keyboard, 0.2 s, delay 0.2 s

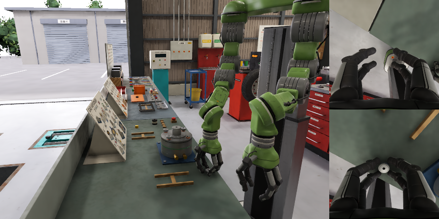R 178 504 827, 0 100 0, -72 0 69, 15, tips 18 -16 147, 18 16 147, -18 16 147, -18 -15 147. L 274 419 578, 0 100 1, -65 0 76, 37, tips 19 27 146, 18 -26 147, -18 -26 147, -18 27 146. Base. Camera 519, 0 28 96, 100 1 0

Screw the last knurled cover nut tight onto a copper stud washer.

R> x11 thumb 0 2 0 index 0 -2 0 middle 0 -2 0 ring 0 2 0
